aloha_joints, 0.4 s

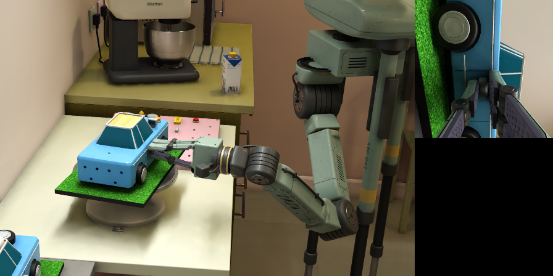R joints -86 45 46 107 -102 -61 128, 743 247 1021, 85 -52 0, 0 0 100, 13. Torso joints 612. Base. Camera 1086 1669 1662, -29 -88 -38, -96 29 5
[-1.496, 0.791, 0.797, 1.870, -1.786, -1.058, 2.241, 0.11, 0.612, 0.000, 0.000, 0.000]

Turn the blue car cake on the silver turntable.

[-1.505, 0.789, 0.791, 1.872, -1.793, -1.071, 2.241, 0.20, 0.612, 0.000, 0.000, 0.000]
